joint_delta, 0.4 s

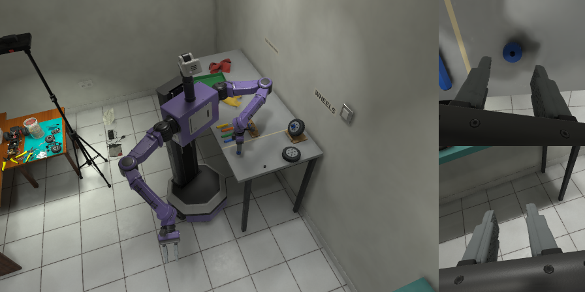R joints 99 84 74 83 29 50 50, 598 -681 163, 66 -54 -52, -63 -78 0, 36. L joints 99 49 76 135 59 97 102, 337 121 72, 0 0 -100, 72 -69 0, 50. Torso joints 696. Base. Camera 1120 -900 1523, -45 48 -75, 74 67 -2

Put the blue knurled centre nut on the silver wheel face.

L487500489496489487502500 B500500500
